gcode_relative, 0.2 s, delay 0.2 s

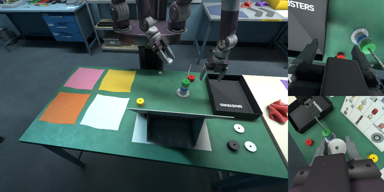R 330 149 1073, 36 61 -70, 87 -50 0, 50. L 347 403 969, 0 0 -100, 0 -100 0, 94. Base. Camera 981 114 1503, -64 -12 -76, -14 99 -4

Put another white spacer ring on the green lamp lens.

T1 G91 G1 X1.7 Y42.6 Z2.9 A0.0 B0.0 C0.0 S40.4
